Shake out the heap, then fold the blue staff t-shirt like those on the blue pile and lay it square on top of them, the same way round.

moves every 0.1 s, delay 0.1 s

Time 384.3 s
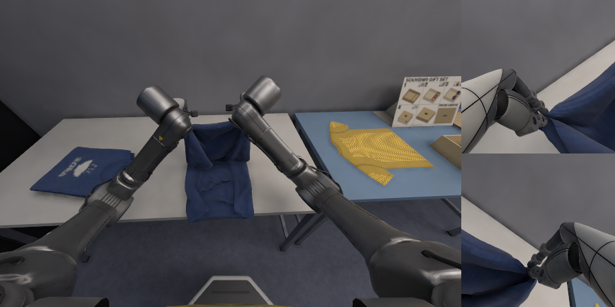C548 R512592387498597526494474597000t517544634i526555636m503548633r489550631e566613312 L453596384499597525505525403000t517460634i525446636m507447637r489449631e406616304 E500546

R499472528t505536480 L498474528t505460479
R499483528502500500500t505536480 L498485527502500500500t505460479
R499495527503500500500t505536480 L499495527503500500500t505460479
R499499527t505536480 L499499527503500500500t505460479
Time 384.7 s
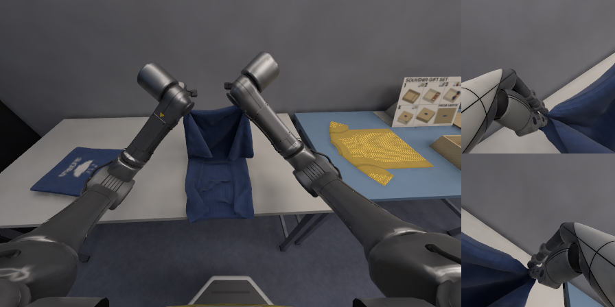C548 R511584400498597526494474596000t517544634i526555636m503548633r488550631e563602319 L453589397499597526505526404000t517460634i525446636m507447637r489449631e408606313 E500546

R499500527503500501500t505536480 L499499527503500501500t505460479
R499499527503500501500t505536480 L498500527503500501500t505460479
R499500527504500500500t505536480e499489506 L498500527503500500500t505460479
R499499527t505536480 L499499527503500500500t505460479
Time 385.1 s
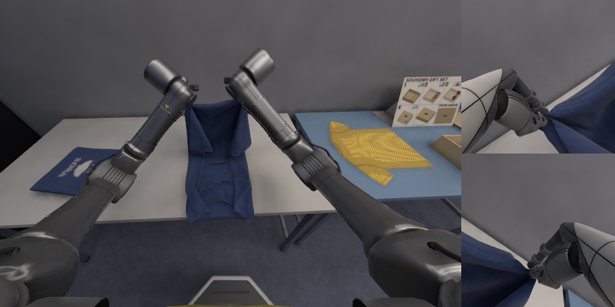C548 R511584412498596529494471596000t517544634i526555636m503548633r489550631e561597322 L452588409498596529505529404000t517459634i525446636m507447637r489449631e410602316 E500546

R500500527503500501500t505536480 L499499527504500500500t505460479
R499499527503500501500t505536480 L499499527t505460479
R499500527503500500500t505536480 L498500527503500500500t505460479
R499499527504500500500t505536480 L498500527503500500500t505460479
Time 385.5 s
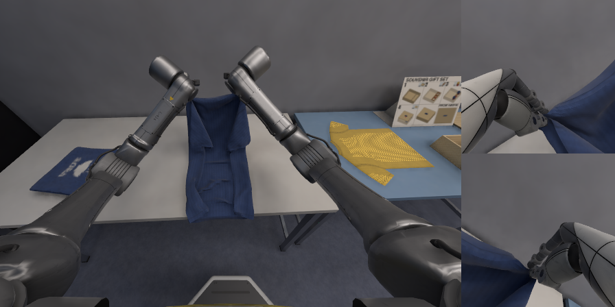C548 R510584424498595531494469595000t517544634i526555636m503548633r488550631e559591325 L451588421498595531505531405000t517459634i525446636m507447637r489449631e413598319 E500546

R499500524t505536480 L498500523503500500500t505460479
R500500513t505536481 L500499512t505460479
Rt505536481 Lt505460479
Rt505536480 L501499498t505460479
